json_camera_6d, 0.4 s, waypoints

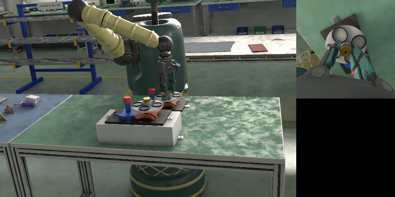R 102 -53 1932, 9 94 34, -84 26 -48, 39. Base. Camera 721, -9 -94 -34
{"arm": {"position": [0.102, -0.053, 1.932], "rotation": [0.533, 0.241, -0.811, -0.841, 0.256, -0.476], "gripper": 0.039}, "base": [0.000, 0.000, 0.000]}

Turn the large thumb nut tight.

{"arm": {"position": [0.102, -0.053, 1.931], "rotation": [0.980, -0.028, -0.198, -0.176, 0.352, -0.919], "gripper": 0.039}, "base": [0.000, 0.000, 0.001]}
